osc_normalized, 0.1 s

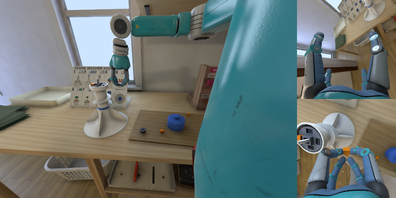R 479 -371 234, 20 2 -98, -98 -1 -20, 16, tips 0 -18 122, 18 0 122, 0 12 119, -11 0 119. L 382 254 457, 70 -53 -48, -66 -74 -15, 126, tips 0 73 123, 73 0 123, 0 -73 123, -73 0 123. Base. Head -57 26. Camera 127 -77 369, 50 -75 -43, -83 -55 0

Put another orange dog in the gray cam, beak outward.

[0.082, 0.080, 0.054, 0.066, 0.073, -0.043, 0.98, 0.000, 0.009, -0.005, -0.009, 0.000, -0.007, 0.000, -0.013, -0.003, 0.012, 0.000, -0.004, 0.000, 0.000, 0.000, 0.000, 0.000, 0.000, -1.00, 0.000, 0.000, 0.000, 0.000, 0.000, 0.000, 0.000, 0.000, 0.000, 0.000, 0.000, 0.000, 0.000, 0.000, 0.000, 0.000, 0.000]
